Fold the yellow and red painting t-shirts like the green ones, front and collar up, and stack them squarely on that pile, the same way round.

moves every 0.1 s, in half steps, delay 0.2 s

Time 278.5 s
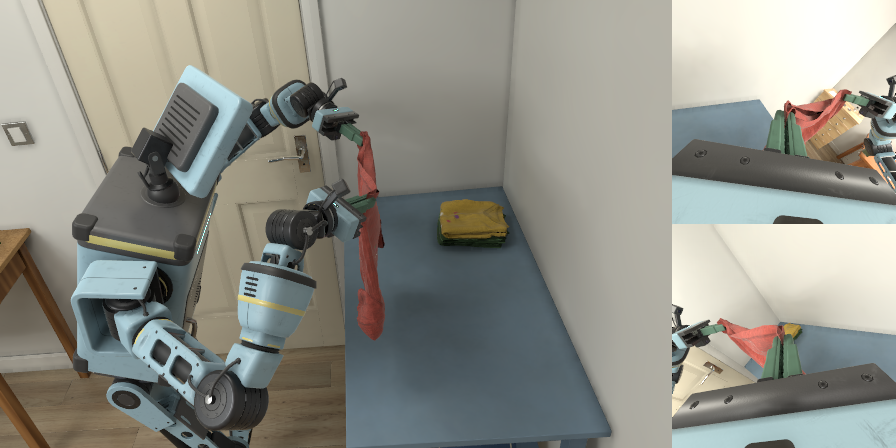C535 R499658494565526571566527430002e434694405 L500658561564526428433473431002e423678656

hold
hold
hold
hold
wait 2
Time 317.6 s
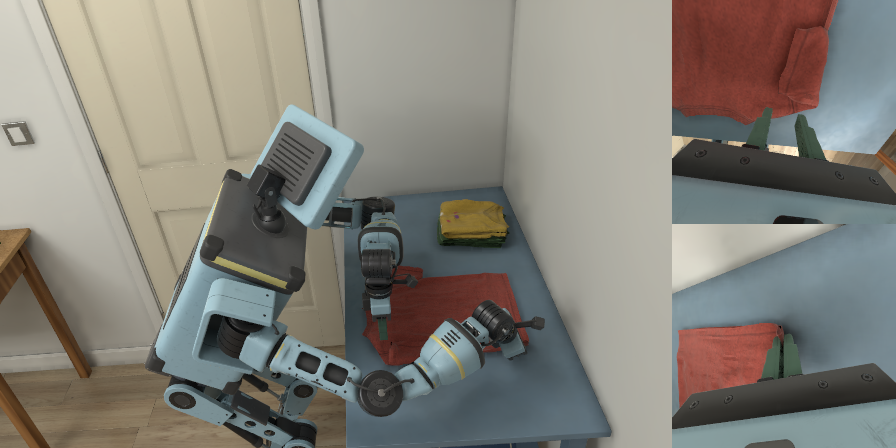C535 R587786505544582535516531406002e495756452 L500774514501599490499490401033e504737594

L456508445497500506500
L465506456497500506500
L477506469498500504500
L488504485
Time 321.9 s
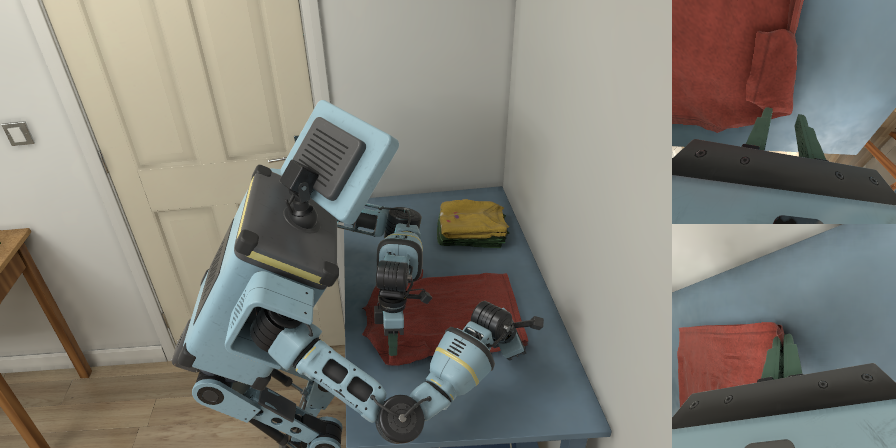C535 R586786505544582536517531407002e505762439 L507777504495599486500486401033e521742585

R501500508 L501500510 B500495500
hold
R500500502
hold
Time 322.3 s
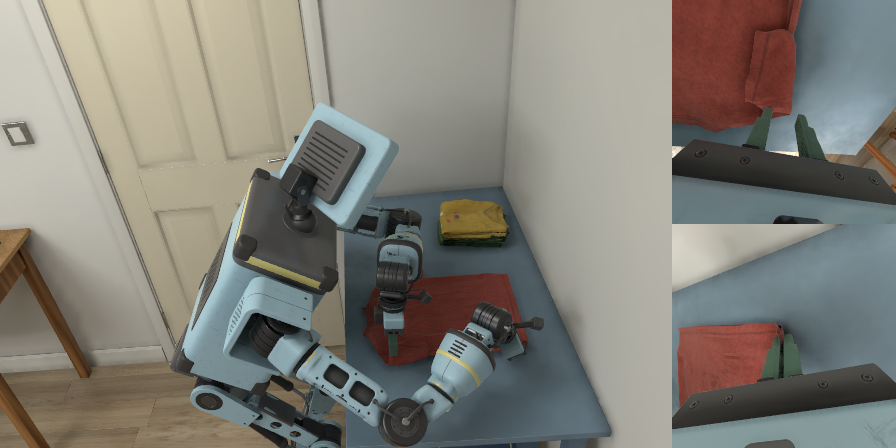C535 R586786505544582536517531407002e506762438 L507777504495599486500486401033e522742585

hold
hold
L502512496512500499500
L505524492523500496500e495472457
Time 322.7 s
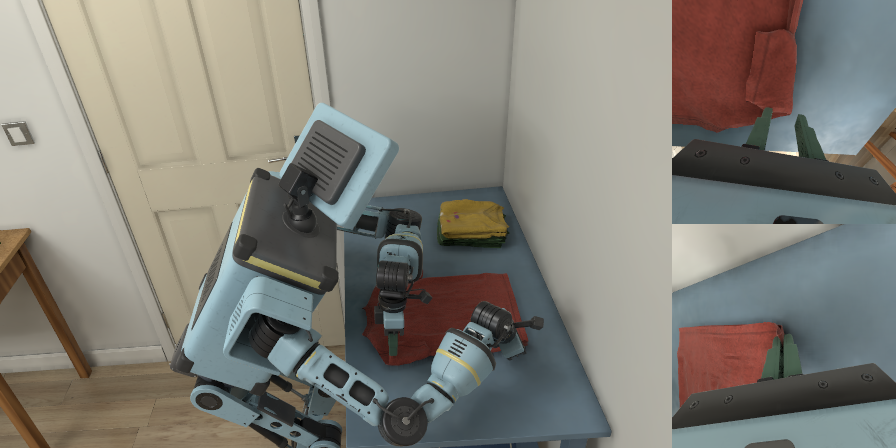C535 R586786505544582536517531407002e506762438 L507777504495599486500486401033e522742585

L503528490525502497500e495462455
L503528494522502498500e492476461
L504528498512500499500e493498475
L502526500
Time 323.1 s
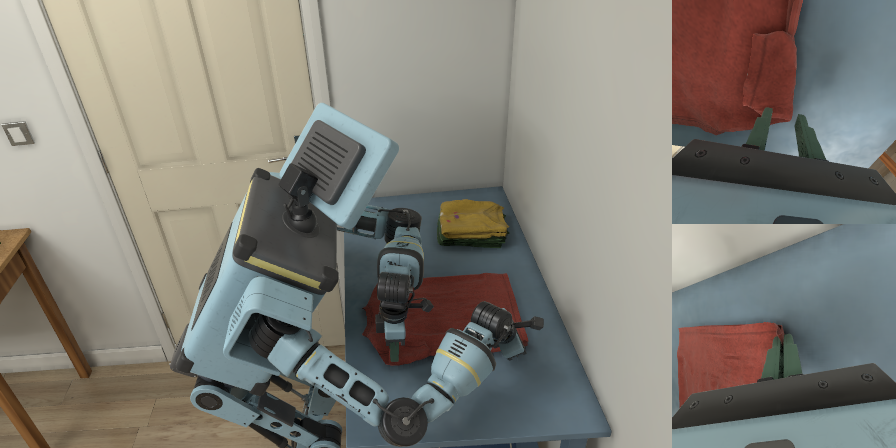C535 R586786505544582536517531407002e506763438 L507781502496600499499499400033e521738578

L502518500
L500506500500500500500
L500500500
hold
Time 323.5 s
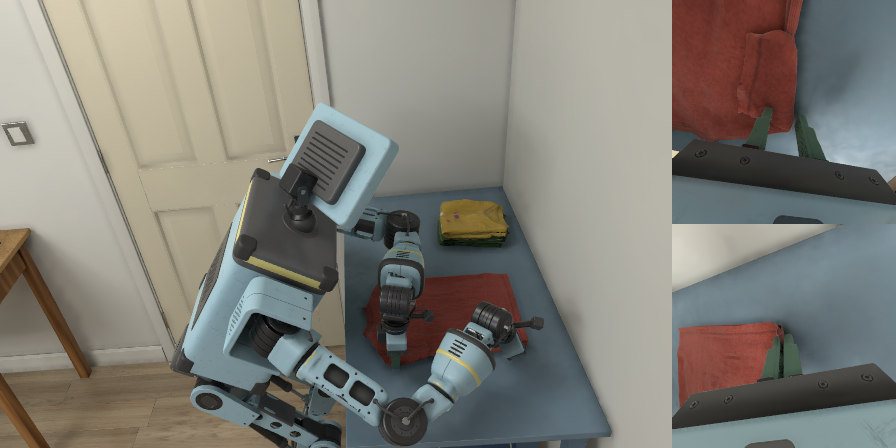C535 R586786505544582536517531407002e506762438 L508787502496600505499505400033e520738575

hold
L500502500
L500504500
L500506500
L500506500
L500506502
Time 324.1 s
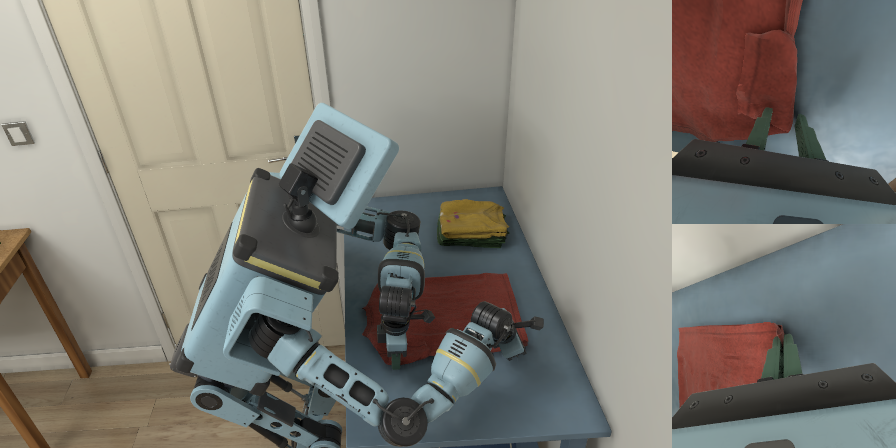C535 R586786505544582536517531407002e506763438 L508787502496600505499505400033e520739575

L500506504500500500495
L499506506
L499504506500500500490
hold
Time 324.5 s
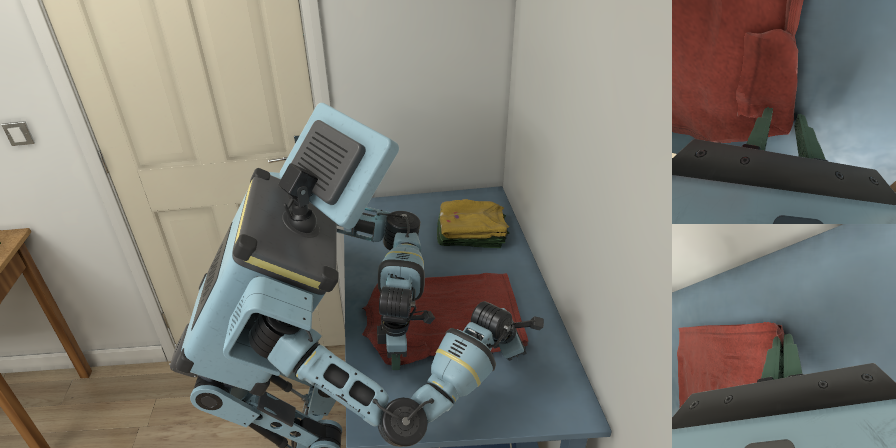C535 R586786505544582536517531407002e506762438 L508788503496600505499505400028e520739576

L500506504500500500497
hold
L500504504500500500493
L501504506
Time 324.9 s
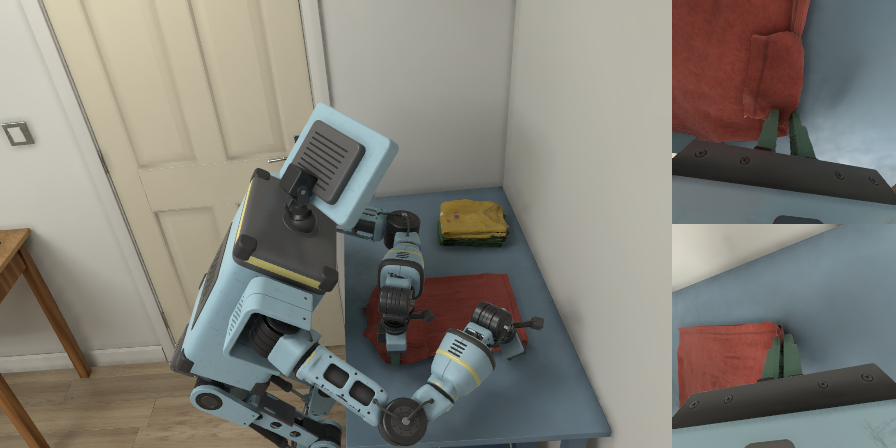C535 R586786505544582536517531407002e506763438 L508788504497600506499506400016e520739577

L499506506500500500497
L499506506
hold
L500504504
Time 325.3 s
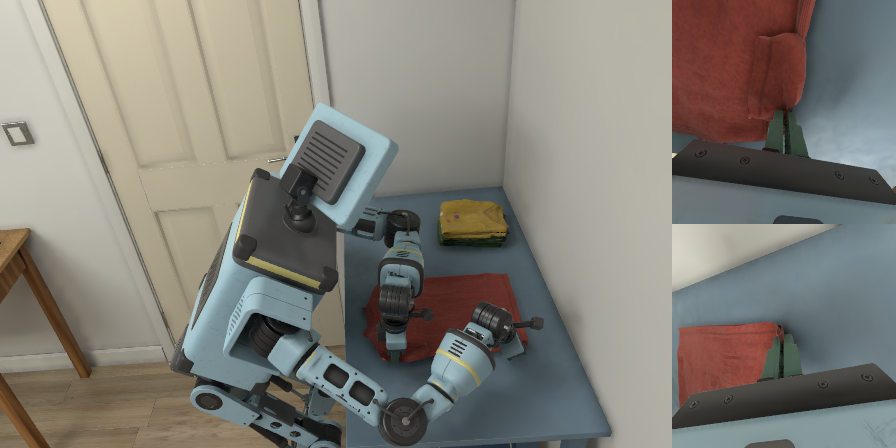C535 R586786505544582536517531407002e506763438 L508788505497600506499505400004e520739577

hold
L502506502
hold
hold
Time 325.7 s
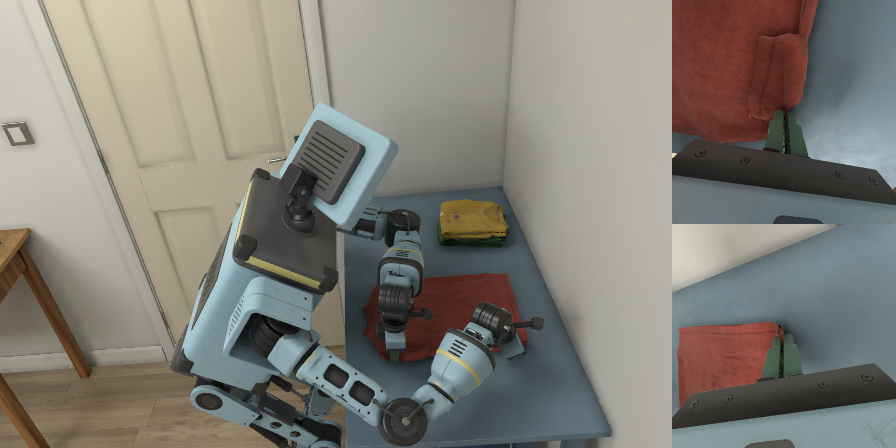C535 R586786505544582536517531407002e506763438 L508788505497600505499505400004e520739578

hold
hold
hold
hold
hold
hold
hold
L500504502
hold
hold
L502506500
hold
hold
hold
hold
hold
hold
hold
hold
hold
hold
hold
hold
hold
L500504502
hold
L502506500
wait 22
R500494502498500500500 L502498502498500502500
R502488504496502500500 L502488504496500502500
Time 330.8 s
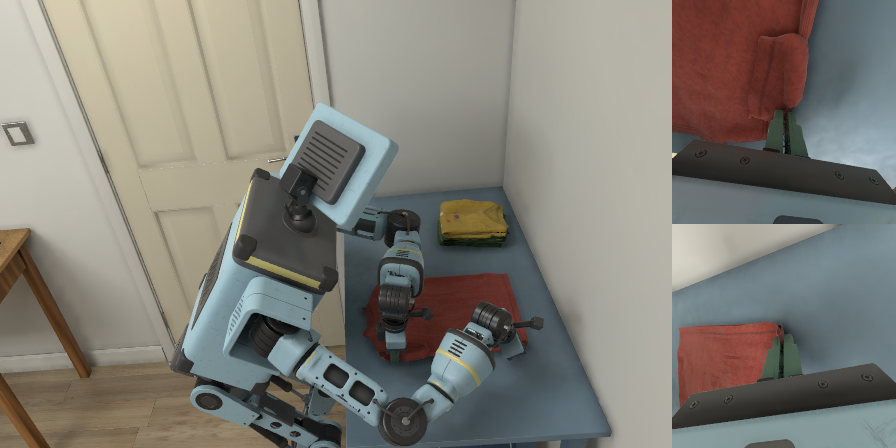C535 R586785505544582536517531407002e506762438 L508788505497600506499506400004e520739578

R501482506494504501500 L501480508494500499500
R501478510492504501500 L499472510494500499500
R500476514490504501500 L500468514494498499500
R500478518488506503500 L500468518492498501500
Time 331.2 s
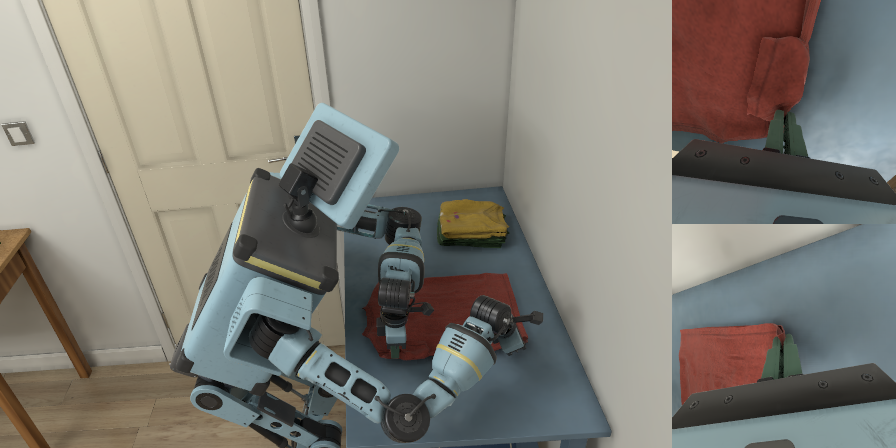C535 R586782506544584532515528405002e507761439 L508784506497600502499502400004e521739580

R502478522486508502500 L500468522490500501500
R501480526484508502500 L501472526488500499500
R501482530482510502500 L501476530486500499500
R501486532480510502500 L501482532486500500500
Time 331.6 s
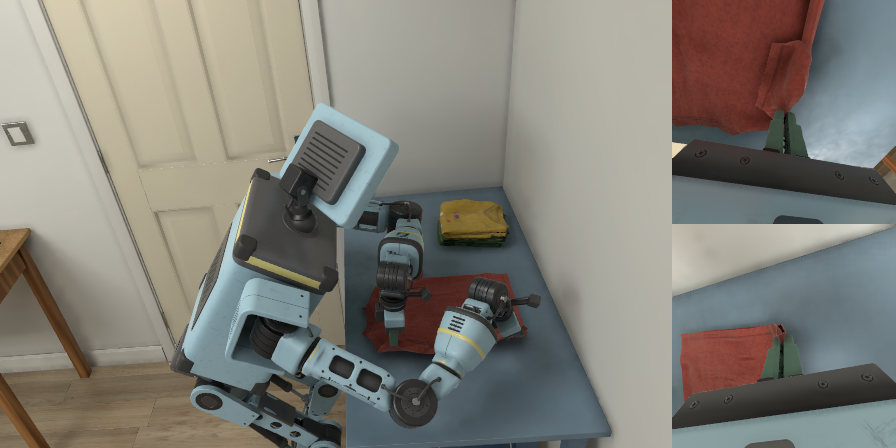C535 R586778511545587521510519402002e512757445 L508777511497600495500495400004e523737586

R500492534478510502500 L500488534484500500500
R500498536478510502500 L500494536484500500500
R502502536476512501500 L498498538484500500500
R502506536476512501500 L500504536482498498500
